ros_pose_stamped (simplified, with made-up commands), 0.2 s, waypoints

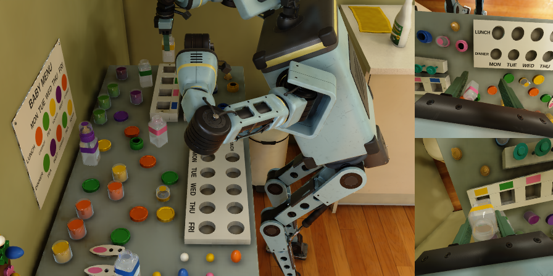R 579 -218 155, 0 -1 -100, -17 98 -1, 47. L 360 221 194, 0 0 -100, 0 100 0, 68. Base. Camera 92 1408 1050, 15 -76 -63, -98 -20 0
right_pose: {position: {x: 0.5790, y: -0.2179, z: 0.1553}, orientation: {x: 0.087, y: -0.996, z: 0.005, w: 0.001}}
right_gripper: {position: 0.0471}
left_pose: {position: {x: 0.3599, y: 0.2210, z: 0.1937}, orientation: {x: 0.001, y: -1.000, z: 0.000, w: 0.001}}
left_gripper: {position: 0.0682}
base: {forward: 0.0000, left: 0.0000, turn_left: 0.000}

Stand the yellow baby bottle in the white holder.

right_pose: {position: {x: 0.5787, y: -0.2169, z: 0.1323}, orientation: {x: 0.087, y: -0.996, z: 0.005, w: 0.000}}
right_gripper: {position: 0.0360}
left_pose: {position: {x: 0.3600, y: 0.2211, z: 0.1937}, orientation: {x: 0.001, y: -1.000, z: 0.000, w: 0.001}}
base: {forward: 0.0000, left: 0.0001, turn_left: 0.000}
